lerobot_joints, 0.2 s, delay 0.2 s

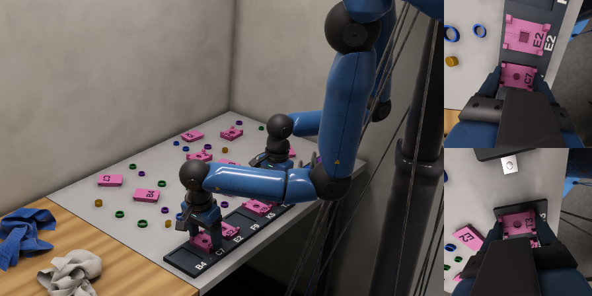R joints -42 -18 110 0 -92 152, 261 -52 27, 0 0 -100, -94 35 0, 68. L joints 13 -7 100 12 -101 -122, 368 234 29, -8 -23 -97, -94 35 0, 69. Torso joints 767. Base. Camera -34 1447 966, 26 -85 -46, -95 -32 5
{"right_j1.pos": -42.2, "right_j2.pos": -17.7, "right_j3.pos": 110.1, "right_j4.pos": 0.0, "right_j5.pos": -92.2, "right_j6.pos": 152.4, "right_grip.pos": 73, "left_j1.pos": 12.7, "left_j2.pos": -6.6, "left_j3.pos": 99.5, "left_j4.pos": 11.9, "left_j5.pos": -100.5, "left_j6.pos": -121.7, "left_grip.pos": 73, "t1.pos": 767.0, "forward.pos": 0.0, "left.pos": 0.0, "turn_left.pos": 0.0}

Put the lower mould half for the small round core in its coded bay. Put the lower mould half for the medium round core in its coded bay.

{"right_j1.pos": -42.2, "right_j2.pos": -17.8, "right_j3.pos": 110.1, "right_j4.pos": 0.0, "right_j5.pos": -92.1, "right_j6.pos": 152.4, "right_grip.pos": 89, "left_j1.pos": 12.7, "left_j2.pos": -6.6, "left_j3.pos": 99.7, "left_j4.pos": 11.9, "left_j5.pos": -100.6, "left_j6.pos": -121.6, "left_grip.pos": 89, "t1.pos": 766.8, "forward.pos": -0.1, "left.pos": 0.1, "turn_left.pos": 0.0}
